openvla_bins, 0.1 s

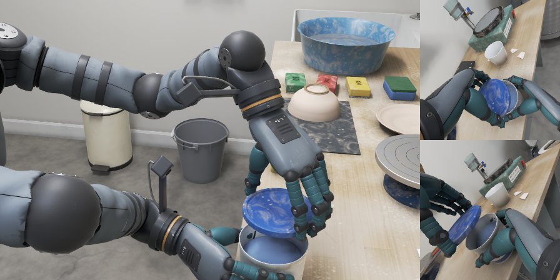R 91 171 692, 95 10 29, 21 49 -85, 95, tips 14 -14 122, 21 96 125, 4 96 125, -13 96 122, -28 91 108. L 95 98 662, 2 87 49, -58 -39 72, 96, tips 15 15 122, 21 -98 125, 4 -100 125, -13 -97 122, -28 -95 107. Camera 1442, 0 -87 -50

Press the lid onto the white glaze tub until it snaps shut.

128 128 128 128 128 128 206 128 128 128 128 128 128 128 128 128 128 128 128 128 128 128 126 132 126 128 132 130 223 128 128 128 128 128 128 128 128 128 128 128 128 128 128 128
